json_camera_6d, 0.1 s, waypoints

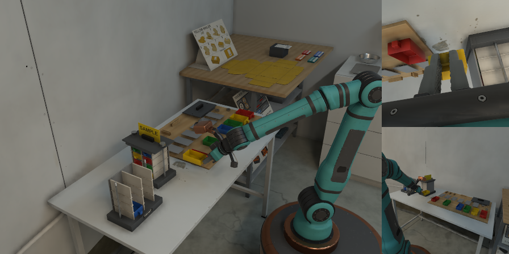R 73 153 1671, -55 47 69, -55 41 -73, 13. Base. Camera 1045, -2 -88 -48
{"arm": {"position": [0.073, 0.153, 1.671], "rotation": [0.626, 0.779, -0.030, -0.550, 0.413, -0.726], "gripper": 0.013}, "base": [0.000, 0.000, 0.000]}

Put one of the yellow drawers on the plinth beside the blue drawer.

{"arm": {"position": [0.033, 0.206, 1.597], "rotation": [0.637, 0.770, -0.025, -0.535, 0.418, -0.734], "gripper": 0.000}, "base": [-0.001, 0.001, 0.000]}
